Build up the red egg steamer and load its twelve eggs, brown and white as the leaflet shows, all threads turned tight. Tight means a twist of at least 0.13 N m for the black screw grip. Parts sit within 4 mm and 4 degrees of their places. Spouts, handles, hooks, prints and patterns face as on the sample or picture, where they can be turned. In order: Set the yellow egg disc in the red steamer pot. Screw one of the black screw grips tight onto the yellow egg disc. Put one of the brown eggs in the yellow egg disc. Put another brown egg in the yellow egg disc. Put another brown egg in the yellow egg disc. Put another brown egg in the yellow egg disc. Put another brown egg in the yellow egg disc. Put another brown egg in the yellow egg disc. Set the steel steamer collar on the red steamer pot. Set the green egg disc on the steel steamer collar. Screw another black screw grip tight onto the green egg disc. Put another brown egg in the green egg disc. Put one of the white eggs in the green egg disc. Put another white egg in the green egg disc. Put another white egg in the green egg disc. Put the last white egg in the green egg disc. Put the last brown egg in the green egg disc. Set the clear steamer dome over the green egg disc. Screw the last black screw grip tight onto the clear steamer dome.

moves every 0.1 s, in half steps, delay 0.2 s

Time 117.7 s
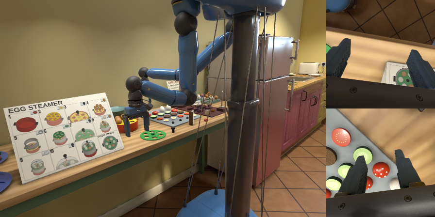C515 R464587597499600500401499485048e544528590 L465590476499600500423499436094e529557516

hold
R518496508500496500500 B500500500
R537494511500494500500
R562490518500488500500
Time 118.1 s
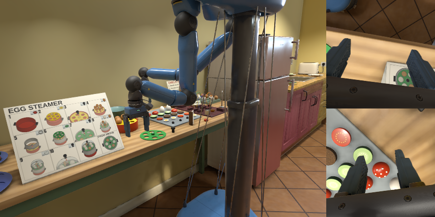C515 R465587597499600500401499485048e544528590 L465590476500600500423499436094e529557516

R585486525500484500500
R601484534500482500500
R606484536500480500500
R606484536501482503500
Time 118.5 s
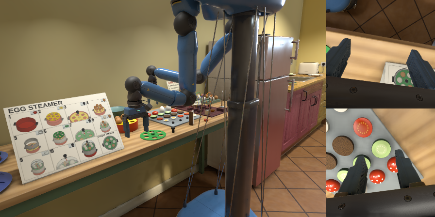C515 R477585601499600500403499477048e556539591 L464591475500600500423500436094e529557516

R603484535503482508500
R600486536506480511500
R597486539508482512500
R596484545508482512500
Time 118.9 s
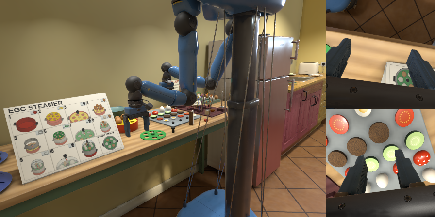C515 R503581610493600501408494461048e577550592 L465590475500600500423500436094e529557516

R595482551509482510500
R593484557512482507500
R591484562514482504500
R590482564513482501500
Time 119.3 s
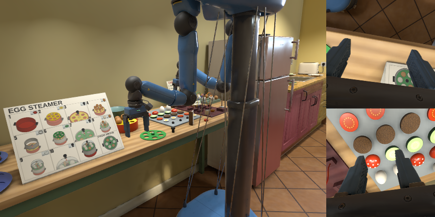C515 R524577620484598506415489448048e597556590 L465590475500600500423500436094e529557516

R588482564513482499500
R590484564517482496500
R592482565518482494500
R592482565516482494500
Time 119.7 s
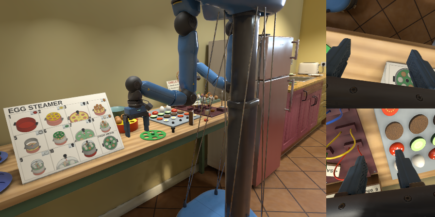C515 R544573634481597513424493436048e609557586 L465590475500600500423500436094e529557516

R591486567515482491500
R589494572512484488500
R585504575509484484500
R579514579505482483500
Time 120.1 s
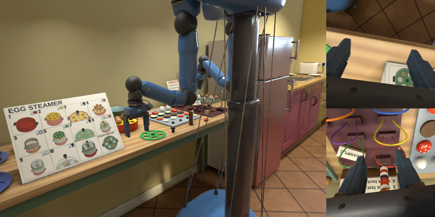C515 R562570646482596520432503427048e613557581 L465590475500600500423500436094e529557516

R574524581501482483500
R571530584495482485500
R568534585491482485500
R565534586488482486500
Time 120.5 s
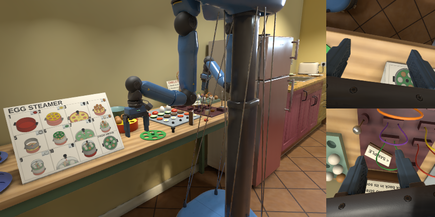C515 R581574665491597520445512417048e610557586 L464590475500600500423500436094e529557516

R561532587486482487500
R556532587482482490500
R553532590481482494500
R552530594486482496500
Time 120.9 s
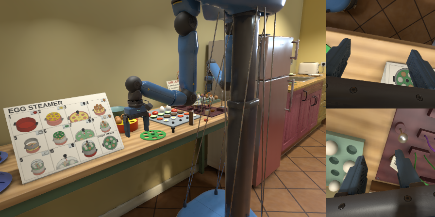C515 R595581684498600509458507409048e607555603 L465590475500600500423500436094e529557516

R552530594494482498500
R553530594498480499500
R552530594501480498500
R550532591503482499500
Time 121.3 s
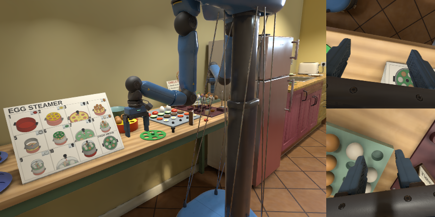C515 R607588704499600499472499404048e609548624 L465590475500600500423500436094e529557516

R547534585503482499500
R534530562503486499500
R521524537503490499500
R510514517
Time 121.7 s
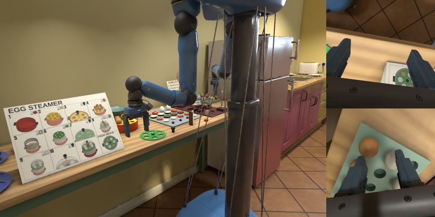C515 R617596722499600499486499401048e613537641 L465590475500600500423500436094e529557516

hold
R500498500500500500500
hold
hold
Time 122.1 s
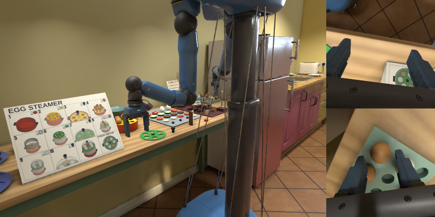C515 R619598726500600500489500401048e614533646 L465590475500600500423500436094e529557516

R501510503500494500500
R501518503500490500500
R500526500500492500500
R500534500500498500494
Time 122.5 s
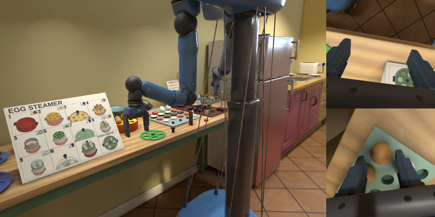C515 R619600726500600500492500400048e614533646 L465590475500600500423500436094e529557516

R500530500
R500520500
hold
R500502500
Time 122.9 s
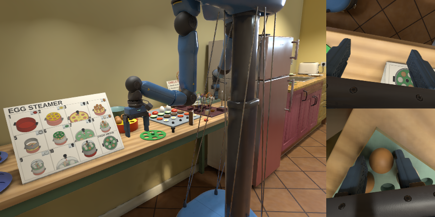C515 R619606726499600499494499400048e614531648 L465590475500600500423500436094e529557516

R500500500502500501491
hold
hold
hold
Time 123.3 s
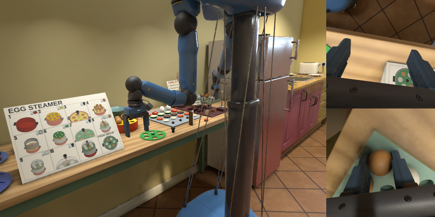C515 R619607726499600500494500400037e614531648 L465590475500600500423500436094e529557516

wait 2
R501482498
R499460497
R489436485498498499500
R477418466498496499500
R463426443
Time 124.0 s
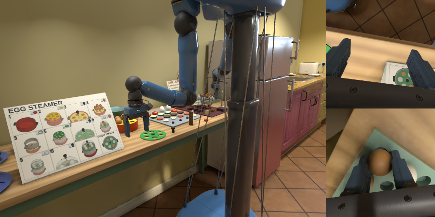C515 R619603726499600500494500400037e614533646 L465590475500600500423500436094e529557516

R451444425498498499500
R445458416498496499500
R441464414500496500500
R441468414508498501500
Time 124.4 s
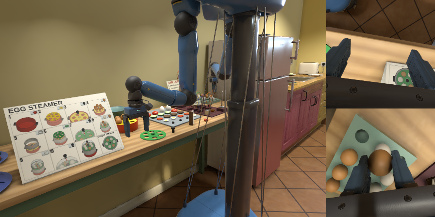C515 R611587714500600500496500400037e611542635 L465590475500600500423500436094e529557516

R443468415516498503500
R443468415520496504500
R440466416519496506500
R437466417518498508500
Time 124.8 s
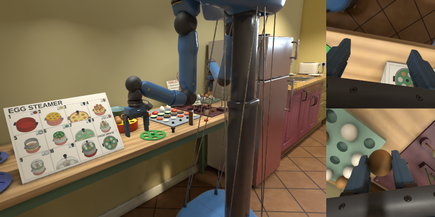C515 R598580696500600508498508400037e607551617 L464590475500600500423499436094e529557516

R435468418516498509500
R434468420512496512500
R431466423510496513500
R427468421507496514500
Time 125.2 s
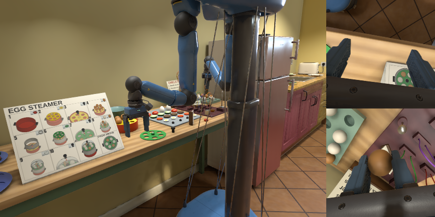C515 R585572677495597522499522403037e607556598 L465590475500600500423500436094e529557516

R425472420505494515500
R422482423501494513500
R417492424495494513500
R412504426489494511500
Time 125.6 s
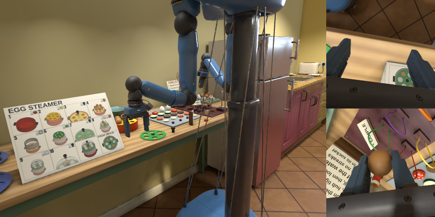C515 R569565659484595528500529404037e609557587 L465590475500600500423500436094e529557516

R410514429486494507500
R410518431487494505500
R410518429486496503500
R410518429487496501500
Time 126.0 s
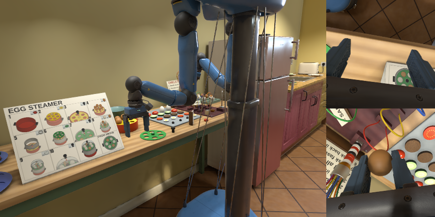C515 R553564645478595523502524403037e610557585 L465590475500600500423500436094e529557516

R410518429487494501500
R410518429486496498500
R412518432487496495500
R410518436490496493500
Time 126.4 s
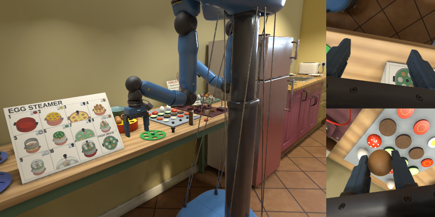C515 R531569628476596512506514401037e604557588 L465590475500600500423500436094e529557516

R407518437491496492500
R406518440489496489500
R406516445491496485500
R406516449493498480500
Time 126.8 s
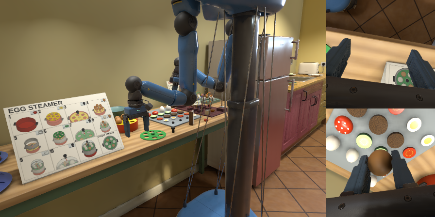C515 R512573613481598504509506401037e589554591 L465590475500600500423499436094e529557516

R406516451494498478500
R404516450496498483500
R405516449497498488500
R405514449498496495500
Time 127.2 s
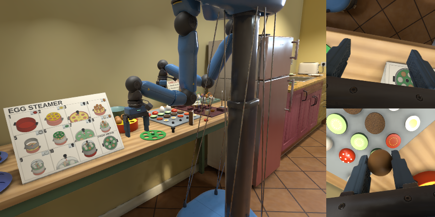C515 R491577602496600498511499401037e567546591 L465590475500600500423499436094e529557516

R409512453
R431510464
R456508477
R479504489
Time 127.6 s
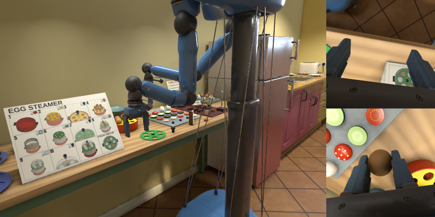C515 R471580591503600497513497401037e548532588 L464590475500600500423500436094e529557516

hold
hold
B500501500
B500506500
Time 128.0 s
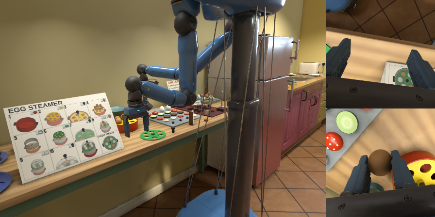C515 R464581588502600497513497401037e543527587 L464590475500600500423500436094e529557516

B500516500
B500527500
R492502492501498498500 B500535500
R491502492 B500540500
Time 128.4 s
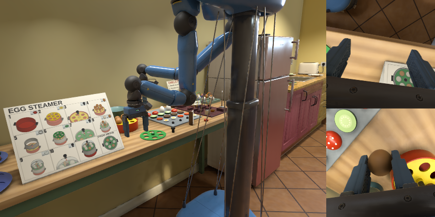C515 R463581587501600497513496401037e541528585 L463590474499600499423499436094e527557514

B500541500
B500539500
B500533500
B500525499
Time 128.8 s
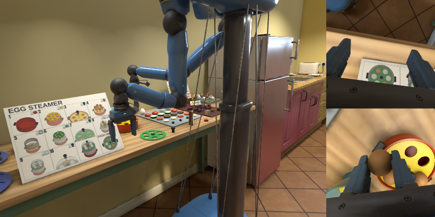C515 R449582574502600497514497401037e528527574 L449591462500600500423500436094e514557503

B500515499
hold
hold
R508512508 B500500500
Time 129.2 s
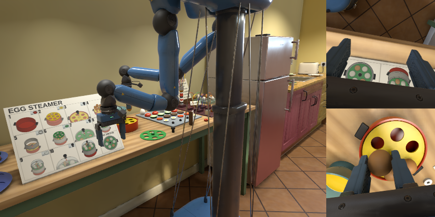C515 R439582567502600497514497401037e519527566 L439591454500600500423500436094e504557495

R505528509
R500550504
R496562498
R498558499500502500500
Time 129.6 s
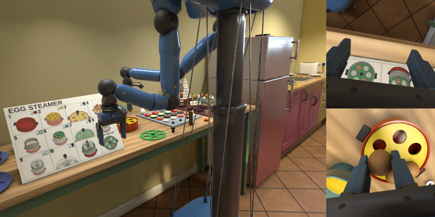C515 R441584569502600497514496401037e519527567 L440590455499600500423499436094e504557495

R500546500
R501532503
R502520501500500500510
R502510501500500500508
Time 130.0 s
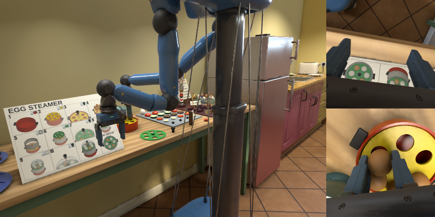C515 R440597568503600497513496401037e518526567 L439591454500600500423500436094e504557495

hold
hold
hold
hold
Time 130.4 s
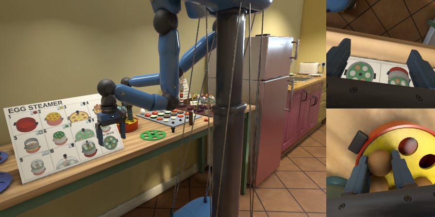C515 R440600568502600497513496401037e517526567 L440590455500600500423500436094e504557495

hold
hold
R501492503
R500482504
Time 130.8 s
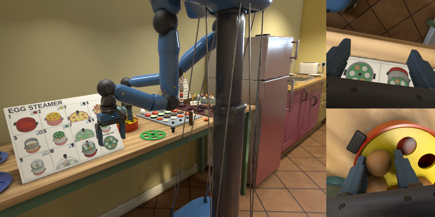C515 R440600568502600497513496401044e517526567 L440590455500600500423500436094e504557495

R503472503
R511466505
R537460511500502500500
R564456518502504501503
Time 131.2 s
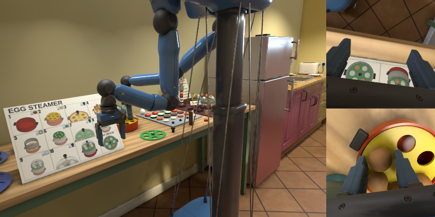C515 R440597569502600497513496401045e518527567 L440590455500600500423500436094e504557495

R585466525502506501500
R598478530
R602486532501504498500
R602488530500504500500
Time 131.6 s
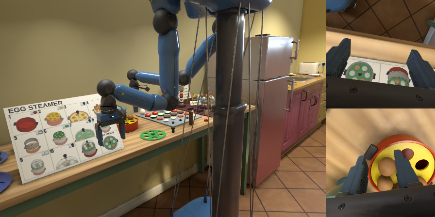C515 R450589572501600497511497401045e531539568 L440590455500600500423500436094e504557495

R600488531500504504500
R597488532502504510500
R596486536503504512500
R596486540503506512500
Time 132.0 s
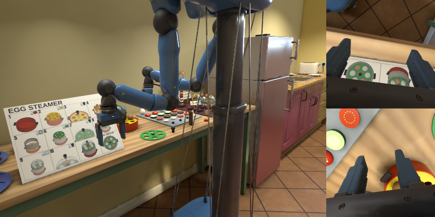C515 R475585580499600498507498400048e551550569 L440590455500600500423500436094e504557495

R593486548504504510500
R588486554507504509500
R586486558508504506500
R585486560507504503500
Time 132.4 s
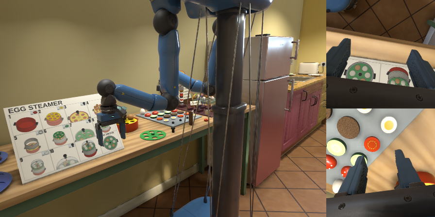C515 R494582587490599500504500400048e572556568 L440590455500600500423500436094e504557495

R585484562507506503500
R585484566508506501500
R581484571511504500500
R577486576512506498500
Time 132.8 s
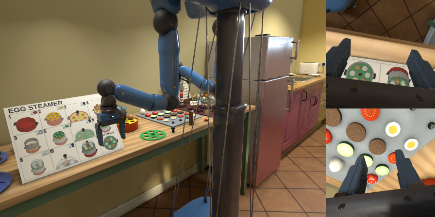C515 R515578602484599506500506400048e586557564 L440590455500600500423500436094e504557495

R569486583512506498500
R562484589510506498500
R556484593510506496500
R554484594510506496500
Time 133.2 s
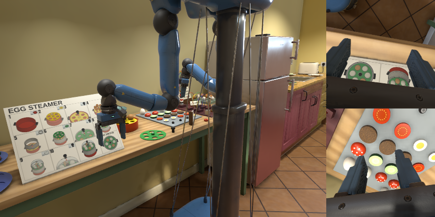C515 R532574619484598514496514401048e589557560 L440590455500600500423500436094e504557495

R553484596510506496500
R555484597509506495500
R555484597509506495500
R553486596507504494500
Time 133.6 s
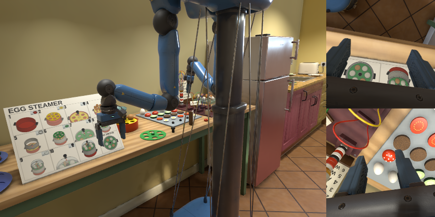C515 R543571636487597520492519402048e584557567 L440590455500600500423500436094e504557495

R548492598501504492500
R542500600497506492500
R536510600490506493500
R530520599483504493500
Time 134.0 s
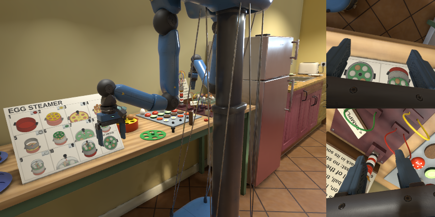C515 R556568660492597525490524403048e580555582 L440590455500600500423500436094e504557495

R524526597477504492500
R520530595471504492500
R519536593476504494500
R518544590487504499500
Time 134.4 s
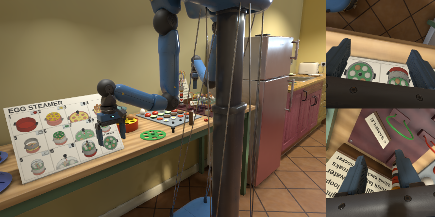C515 R563572681497599512487512402048e578548603 L440590455500600500423500436094e504557495

R515562573496506500500
R510574554
R505566530503504499500
R502546512
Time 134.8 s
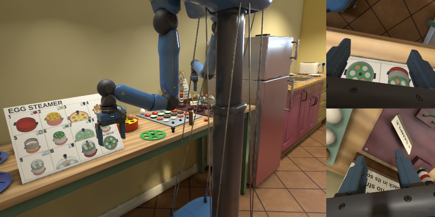C515 R566583700500600499484499401048e578535622 L440590455500600500423500436094e504557495

R500524504
R499506502
hold
hold
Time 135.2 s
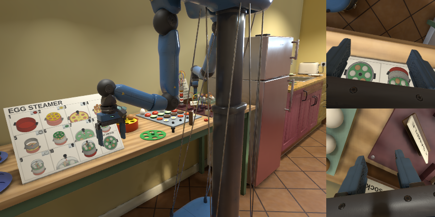C515 R567593704500600499482499402048e578533625 L440590455500600500423500436094e504557495

hold
B500495500
B500486500
B500475500
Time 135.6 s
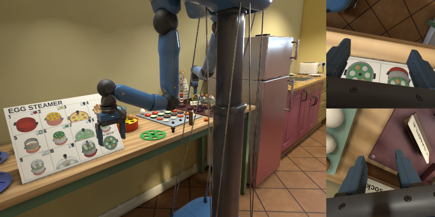C515 R567594704500600500482500402048e578533625 L440590455500600500423500436094e504557495

B500466499
B500458499
B499453499
B499450499
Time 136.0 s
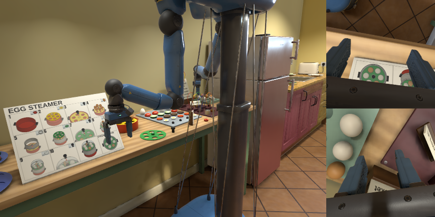C515 R574593710501600500482500402048e585533631 L446591460500600500423500436094e512557501

B500449499
B500451500
B500456500
B500462499
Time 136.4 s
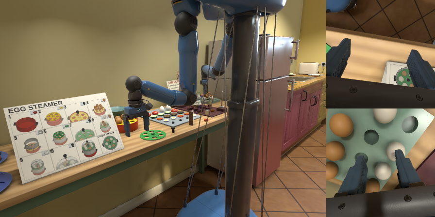C515 R595594726500600500482500402048e603533645 L467590478499600500423499436094e529557516

B500470499
B499479500
B500489500
hold
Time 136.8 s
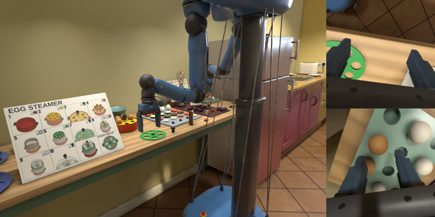C515 R607594736500600500481500402048e617533656 L478590488499600500423499436094e542557527

hold
hold
hold
hold
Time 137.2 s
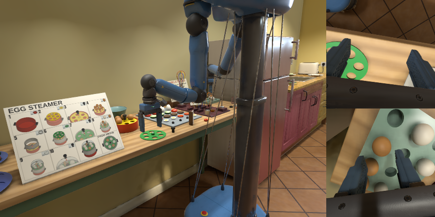C515 R609594737500600500481500402048e619533658 L480590489499600500423499436094e545557529

hold
R504518500 B500500500
R503534497
R500546494
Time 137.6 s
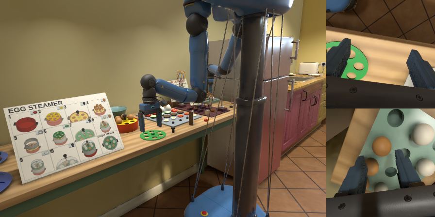C515 R609594738500600500481500402048e619533658 L480590489499600500423499436094e544557529

R500554496
R503546499
R503530503
R502516501
